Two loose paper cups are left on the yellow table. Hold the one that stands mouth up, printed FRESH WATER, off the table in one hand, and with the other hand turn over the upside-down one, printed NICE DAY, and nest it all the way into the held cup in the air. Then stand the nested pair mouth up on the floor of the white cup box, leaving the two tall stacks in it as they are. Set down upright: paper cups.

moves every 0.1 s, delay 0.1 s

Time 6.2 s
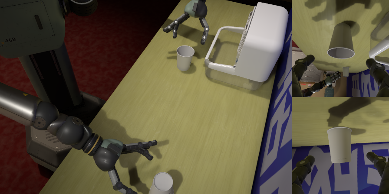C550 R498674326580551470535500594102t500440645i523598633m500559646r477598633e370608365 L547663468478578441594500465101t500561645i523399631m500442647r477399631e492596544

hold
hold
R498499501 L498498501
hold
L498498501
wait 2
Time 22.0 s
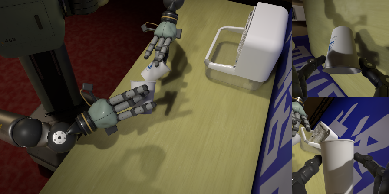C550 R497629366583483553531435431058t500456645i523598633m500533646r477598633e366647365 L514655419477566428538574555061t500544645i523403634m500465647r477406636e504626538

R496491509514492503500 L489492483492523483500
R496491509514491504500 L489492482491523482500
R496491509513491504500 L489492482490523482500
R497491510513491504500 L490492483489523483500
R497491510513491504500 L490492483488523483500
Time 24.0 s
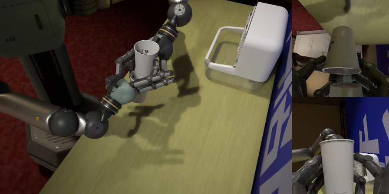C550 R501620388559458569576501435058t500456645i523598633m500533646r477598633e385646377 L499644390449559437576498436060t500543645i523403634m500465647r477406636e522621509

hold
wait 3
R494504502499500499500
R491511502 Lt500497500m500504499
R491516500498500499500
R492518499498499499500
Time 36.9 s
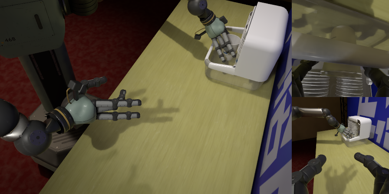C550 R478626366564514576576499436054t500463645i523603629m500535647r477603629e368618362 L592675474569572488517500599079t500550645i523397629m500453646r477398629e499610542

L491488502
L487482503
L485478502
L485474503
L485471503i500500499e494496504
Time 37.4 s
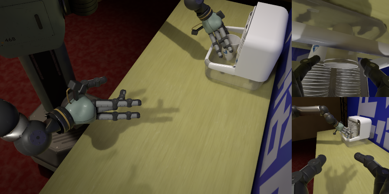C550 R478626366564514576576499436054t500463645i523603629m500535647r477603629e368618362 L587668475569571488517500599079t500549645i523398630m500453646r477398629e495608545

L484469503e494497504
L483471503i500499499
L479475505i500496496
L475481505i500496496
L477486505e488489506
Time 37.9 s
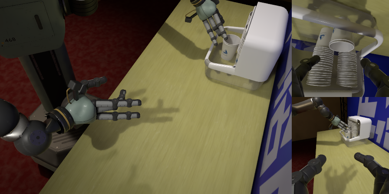C550 R478626366564514576576499436054t500463645i523603629m500535647r477603629e368618362 L579654476569572487517501598079t500549645i523400632m500453646r477398629e491606547

L482492504i500498498e488484504
L490496502e493487501
L496498500
hold
hold
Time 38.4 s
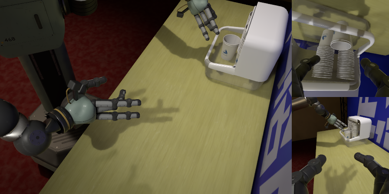C550 R478626366564514576576499435054t500463645i523603629m500535647r477603629e368618362 L571650477569571488517500599079t500549645i523401632m500453646r477398629e486601550

hold
hold
hold
hold
L499499501
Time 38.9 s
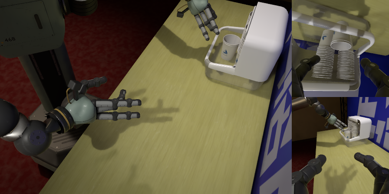C550 R478626366564514576576499436054t500463645i523603629m500535647r477603629e368618362 L571650477569572488517501598079t500549645i523401632m500453646r477398629e486601550

hold
hold
hold
hold
hold
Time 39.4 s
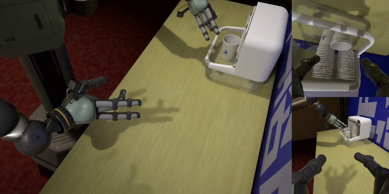C550 R478626366564514576576499435054t500463645i523603629m500535647r477603629e368618362 L571651477569572488517501598079t500549645i523401632m500453646r477398629e486601550

done
